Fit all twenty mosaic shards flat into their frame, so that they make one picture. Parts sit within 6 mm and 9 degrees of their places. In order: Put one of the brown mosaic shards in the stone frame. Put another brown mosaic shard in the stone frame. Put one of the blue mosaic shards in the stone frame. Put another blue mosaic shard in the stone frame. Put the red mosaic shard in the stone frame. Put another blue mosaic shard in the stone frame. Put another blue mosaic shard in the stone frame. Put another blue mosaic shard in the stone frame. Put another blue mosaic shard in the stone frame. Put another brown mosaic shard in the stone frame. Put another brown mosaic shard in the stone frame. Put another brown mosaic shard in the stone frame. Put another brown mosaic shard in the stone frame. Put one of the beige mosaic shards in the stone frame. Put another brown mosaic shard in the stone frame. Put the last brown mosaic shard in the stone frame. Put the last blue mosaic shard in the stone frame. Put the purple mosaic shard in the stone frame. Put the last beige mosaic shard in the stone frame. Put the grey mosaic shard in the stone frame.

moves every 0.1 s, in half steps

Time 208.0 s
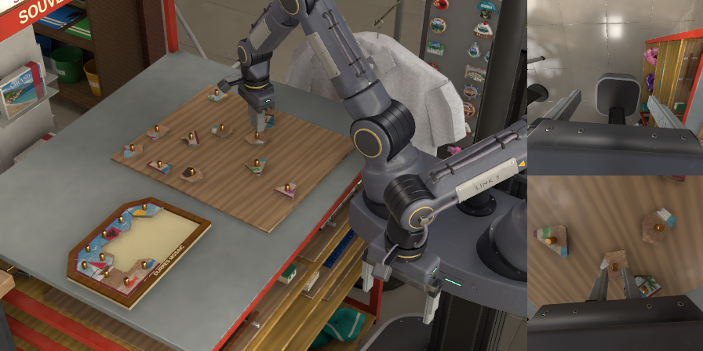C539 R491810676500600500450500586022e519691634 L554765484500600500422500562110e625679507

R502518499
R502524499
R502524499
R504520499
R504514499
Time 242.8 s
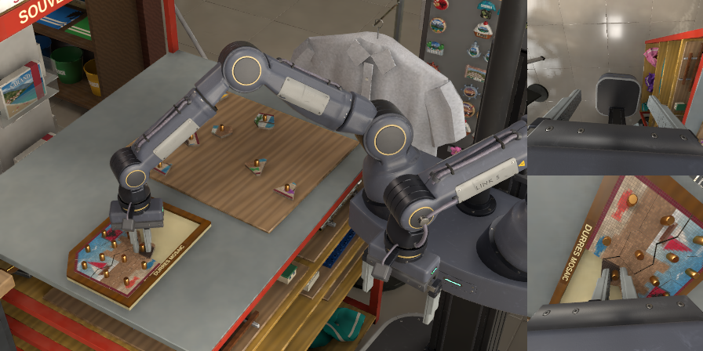C539 R428817572501600500400501493022e487715600 L554765484500600500422500562110e625679507

hold
hold
hold
R502480499
R504462505
R509450524499506502500
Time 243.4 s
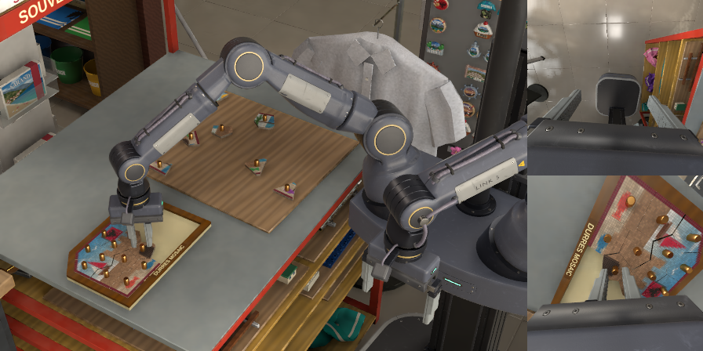C539 R428812572500600500400500493022e488713601 L554765484500600500422500562110e625679507

R513448553499514502500
R516462579500520500500
R519480596499524498500
R521492602500526500500
R523496602500528500500
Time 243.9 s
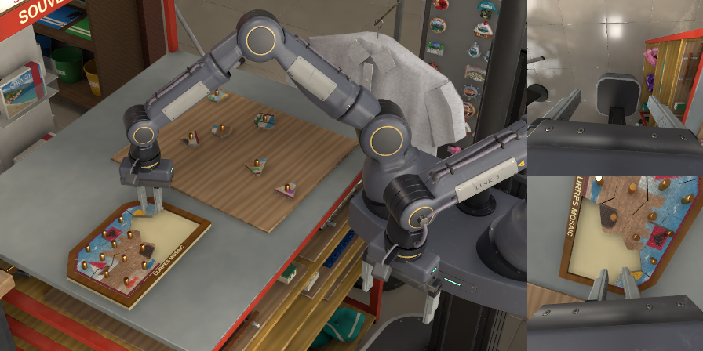C539 R433805596500600500401500514022e496704611 L554765484500600500422500562110e625679507

R523498604500528500500
R523498604500526500500
R523498602500526500500
R521496602502526499500
R520496600502526499500
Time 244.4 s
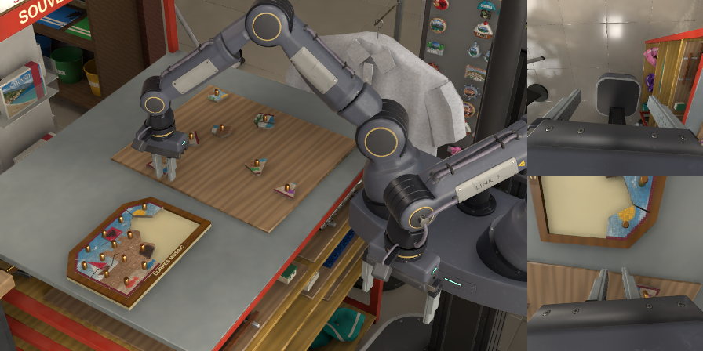C539 R438805624500600500408500539022e501700621 L554765484500600500422500562110e625679507

R523498602500528500500
R523498602500526500500
R521498604500526500500
R521498602500526500500
R522500600500526500500
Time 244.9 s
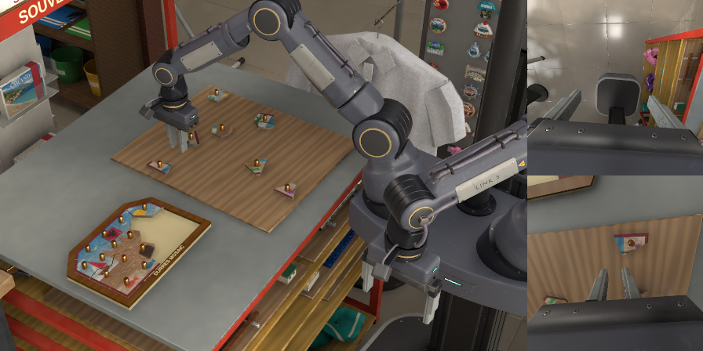C539 R443805652500600500421500561022e504701630 L554765484500600500422500562110e625679507

R522504600501526502500
R521508598501526502500e503524541
R518512584500522500500
R513514561500516500500
R511512538502510499500
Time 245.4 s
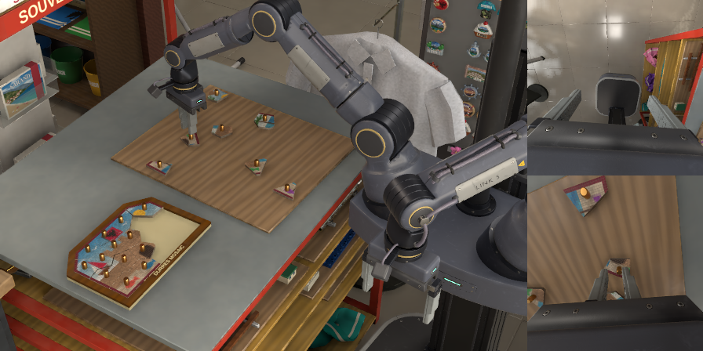C539 R448809674500600500435500576022e504707639 L554765484500600500422500562110e625679507

R507508523502506499500
R505504511
R503500503
hold
hold
hold
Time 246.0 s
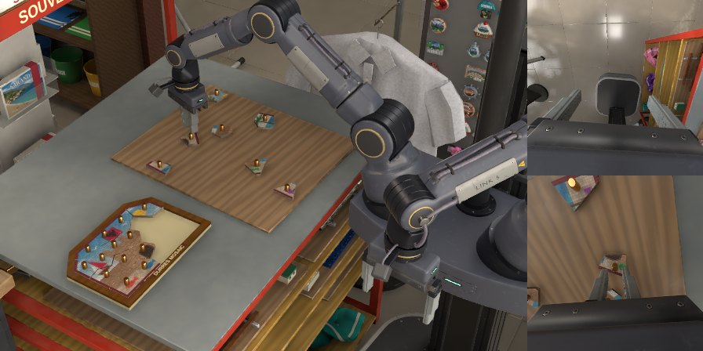C539 R448810676501600500436500577022e504709640 L554765484500600500422500562110e625679507

R502508499
R502518499
R502524499
R502526499
R502520499
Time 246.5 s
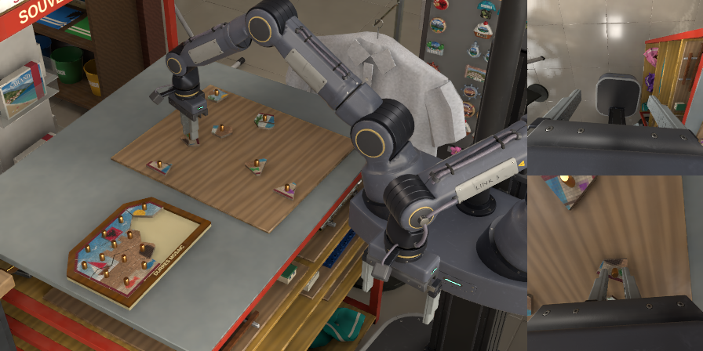C539 R448815676501600500436500577022e502712641 L554765484500600500422500562110e625679507

R502512499
hold
R504500501
R504498501501500502478
hold
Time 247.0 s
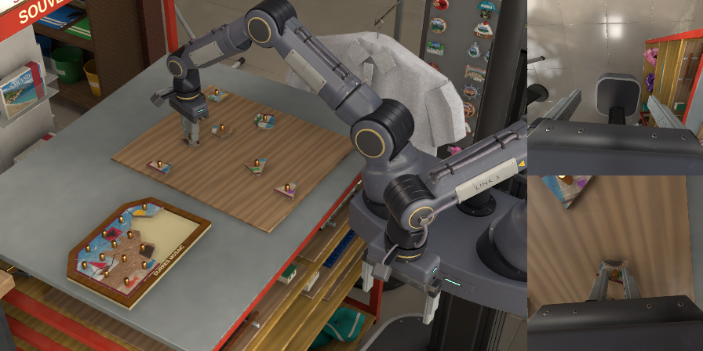C539 R448817676500600501436499577022e502712641 L554765484500600500422500562110e625679507

hold
hold
hold
hold
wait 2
R502480499
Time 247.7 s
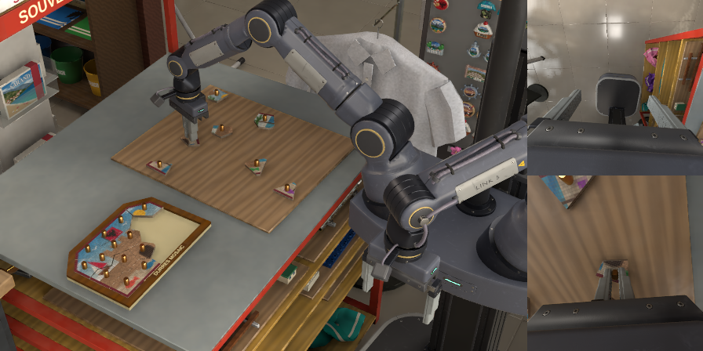C539 R448817676500600501436499577010e502712641 L554765484500600500422500562110e625679507

R501462498
R500444479500504500500
R500438454498510501500
R496452426500516500500
R494476406499520498500
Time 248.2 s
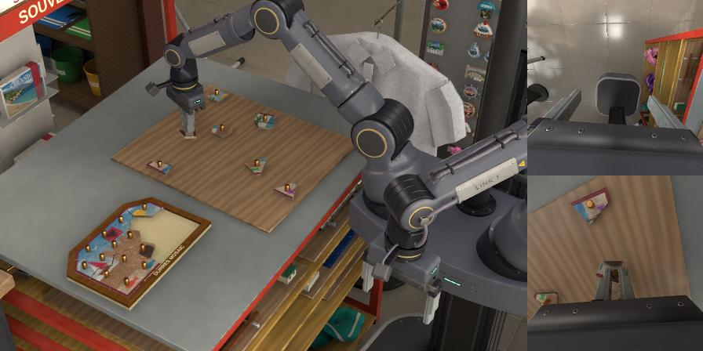C539 R447804666500600500441499581010e505703634 L555765484500600500422500562110e625679507

R494492398500522500500
R493496396500522500500
R496498397498522501500
R494498398498522501500
R494498398500522500500
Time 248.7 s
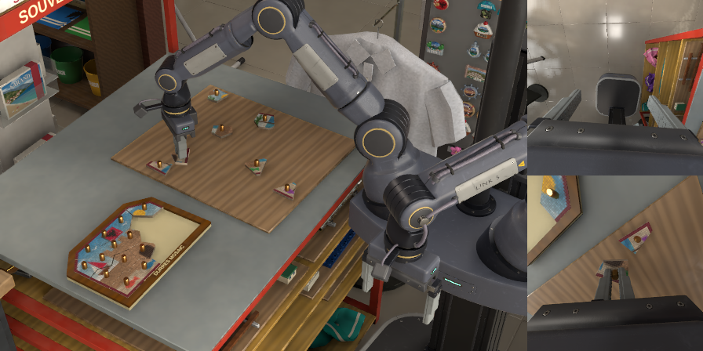C539 R445803638500600500460500591010e506697623 L554765484500600500422500562110e625679507

R493498396500522500500
R494498398498520501500
R495498395498522501500
R495498395500522500500
R493498394500522500500
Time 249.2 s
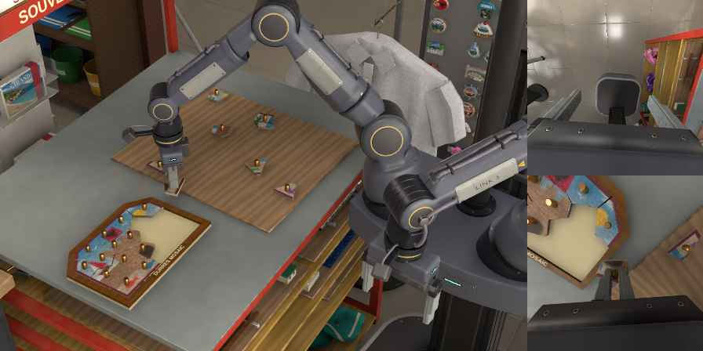C539 R443803609500600500479500598010e504695612 L554765484500600500422500562110e625679507

R493498394500522500500
R493500396498522501500
R494504398498522501500
R494512400498522501500
R497518416500518500500
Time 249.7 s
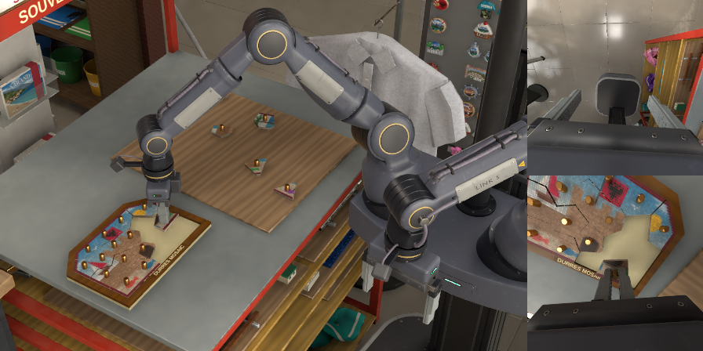C539 R440805581500600500500500600010e500698599 L554765484500600500422500562110e625679507

R498522434500514500500
R499518459500508500500
R500510479499504502500
R502504493
R504498499500502500500
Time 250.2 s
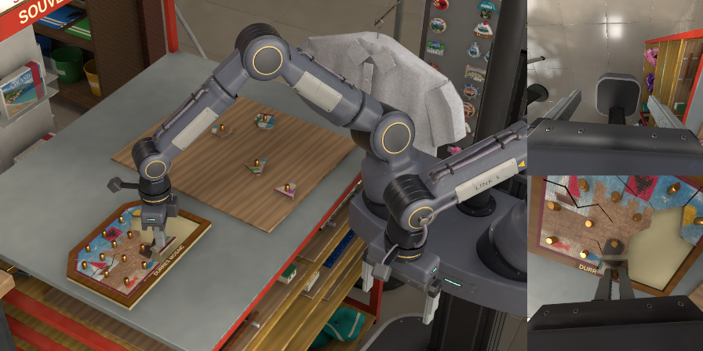C539 R440810570500600500507500600010e497702592 L554765484500600500422500562110e625679507

R502496499
hold
R502500501
R504508501500498500500
R504518501
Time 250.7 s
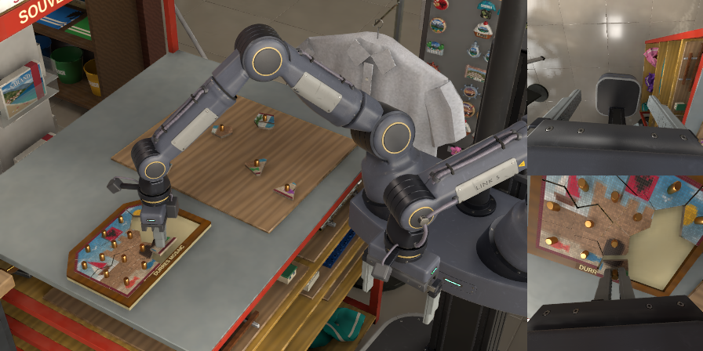C539 R440810570500600500508500600010e497702592 L554765484500600500422500562110e625679507

R504522499
R502522499
R502516499e490512503
R501510498
R503506497
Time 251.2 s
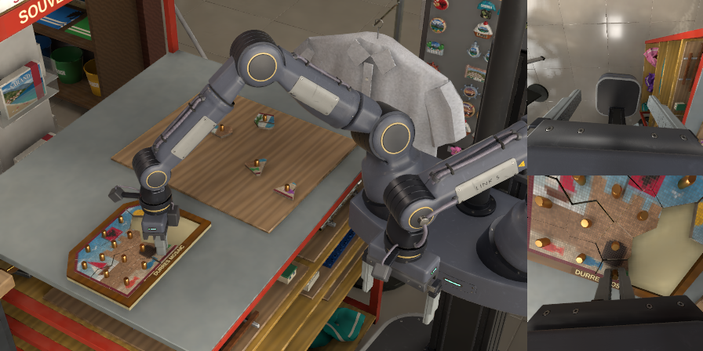C539 R440816570500600500507500600010e494705592 L554765484500600500422500562110e625679507

R504502499500500500512
R502500499
hold
hold
R502498501
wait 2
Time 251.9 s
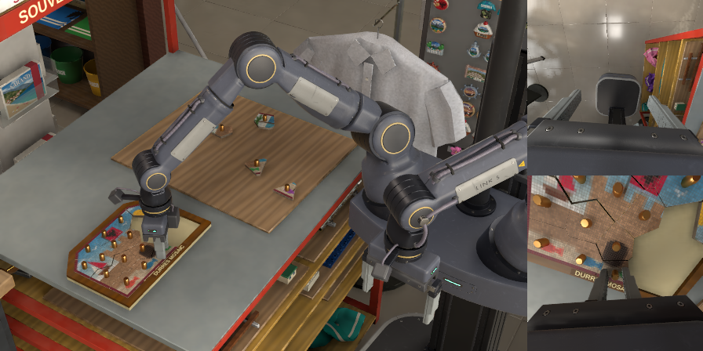C539 R440817569501600500507500600022e494706591 L554765484500600500422500562110e625679507

hold
R502478499
R505458505
R522448527501502502500
R541448555
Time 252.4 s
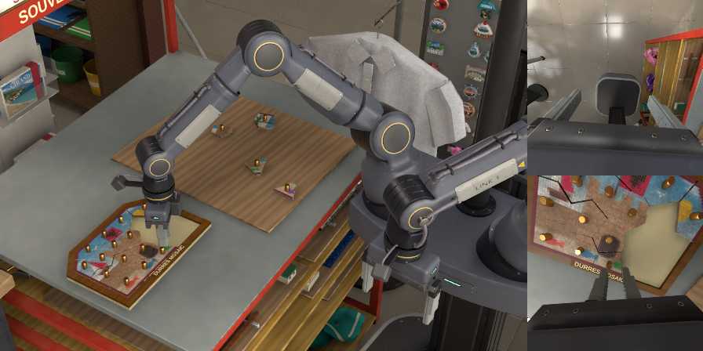C539 R441810572500600500508500600022e498701594 L554765484500600500422500562110e625679507

R553466577500504500500
R560486589500506500500
R563494590500508500500
R564496592500508500500
R563498592499506498500
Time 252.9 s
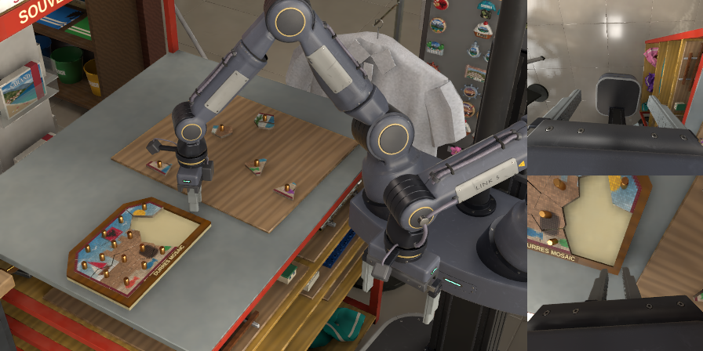C539 R459805598500600500514500599022e510689607 L554765484500600500422500562110e625679507

R563498592499506498500
R563498592500506500500
R566498594502508499500
R566498594502508499500
R563500590500506500500
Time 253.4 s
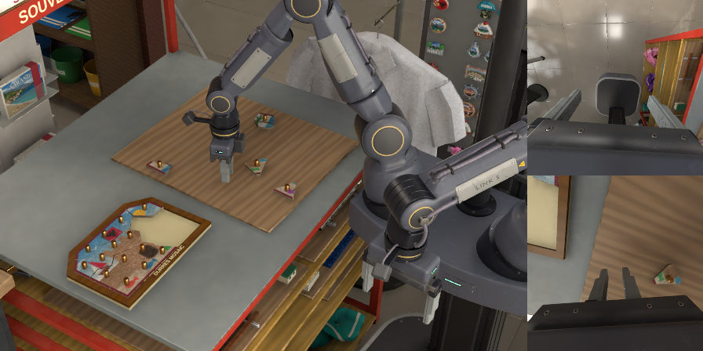C539 R476805623500600500520500598022e521684616 L554765484500600500422500562110e625679507

R562502593500506500500
R561506591500506500500
R556512580502506499500
R548516567502504499500
R534516547500502500500
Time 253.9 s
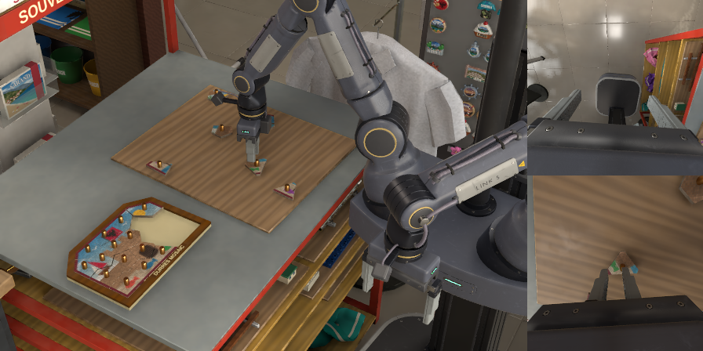C539 R490808645500600500525500597022e524683621 L554765484500600500422500562110e625679507

R520510526500502500500
hold
R503500503
hold
hold
R502508499
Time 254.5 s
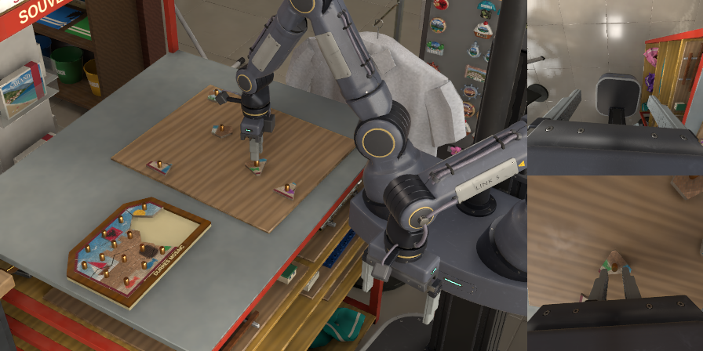C539 R491810647500600500526500597022e523684622 L554765484500600500422500562110e625679507

R502518499
R502526499
R502524501
R502520501
R502512499
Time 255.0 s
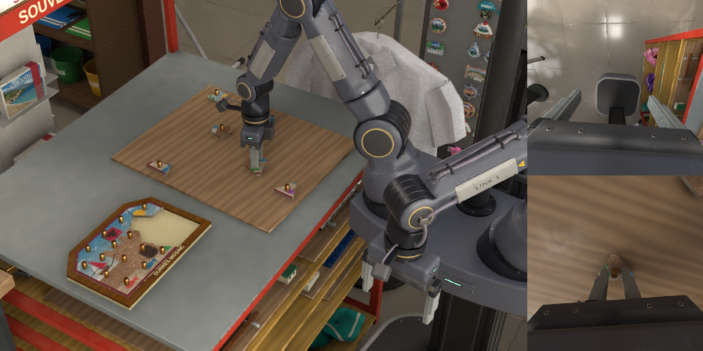C539 R491816647500600500526500597022e518687623 L554765484500600500422500562110e625679507

R502506499
hold
hold
R502498499500500500477
hold
hold
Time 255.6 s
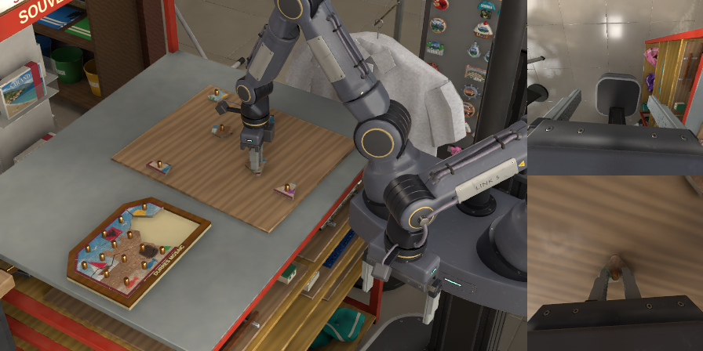C539 R491817647500600500526500597022e517688624 L554765484500600500422500562110e625679507

hold
hold
hold
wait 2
R504480501
R501460498
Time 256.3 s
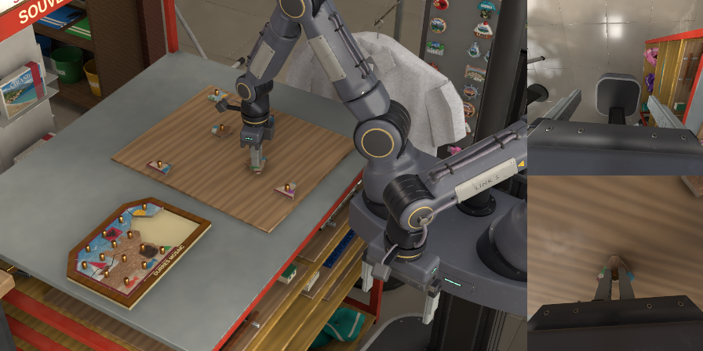C539 R491814647500600500526500597010e519687623 L554765484500600500422500562110e625679507

R489444482500494500500
R475440463500486500500
R458456441500478500500
R445476424500472500500
R439490417500470500500
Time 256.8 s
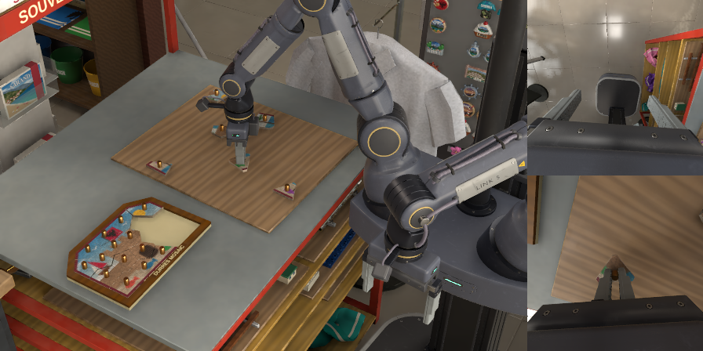C539 R480803632500600501508499600010e526682618 L554765484500600500422500562110e625679507

R437496418498468501500
R437500416498468501500
R439500416501470502500
R441498417501470502500
R439498416498468501500e458522483
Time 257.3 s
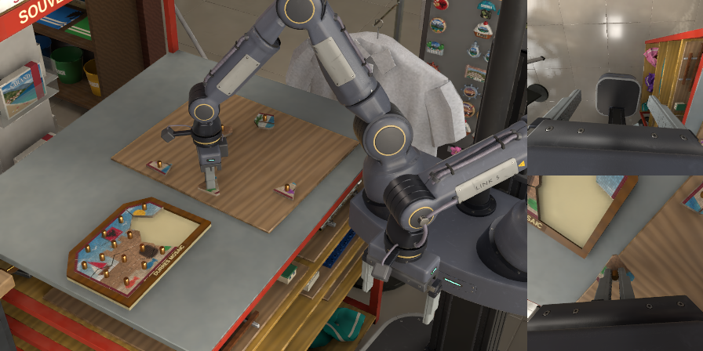C539 R463803609500600501478499598010e517686613 L554765484500600500422500562110e625679507

R439500416498468501500e455526481
R439502417500468500500
R439504417500468500500
R442510421501470502500
R452518433499476502500
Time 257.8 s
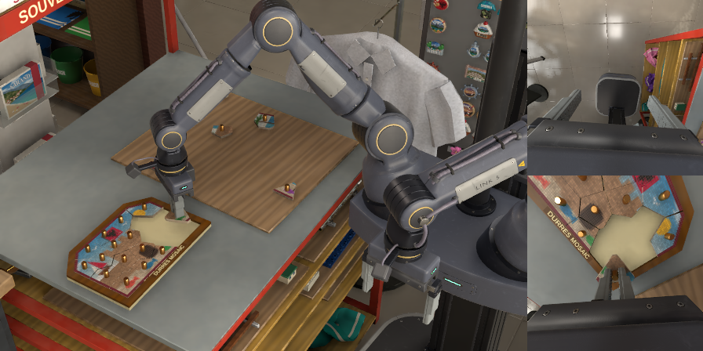C539 R446806587500600501450500587010e504694606 L554765484500600500422500562110e625679507

R462522448499482502500
R479516471500488500500
R491510484500494500500
R498504494
hold
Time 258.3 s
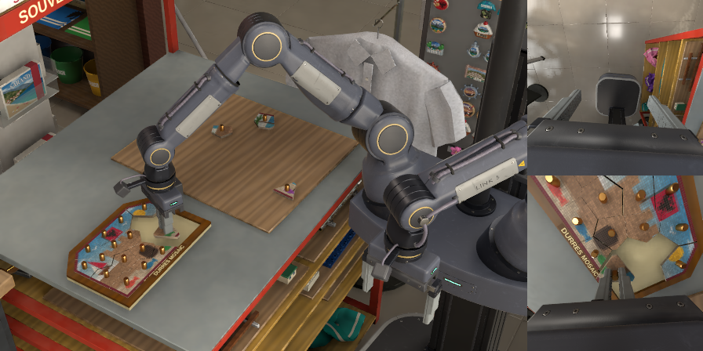C539 R441810580500600500444500583010e498700601 L554765484500600500422500562110e625679507

hold
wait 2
R502508499
R502518499500498500500
R502524501
R502522501
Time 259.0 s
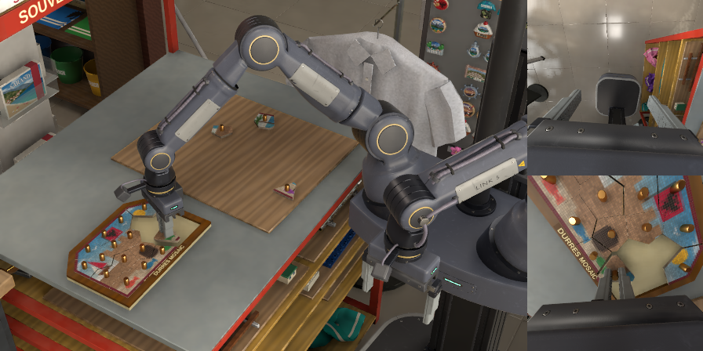C539 R441813580500600500443500582010e496702601 L554765484500600500422500562110e625679507

R502516499
R503510497
R503506497
R502502499501500502512
R502500499
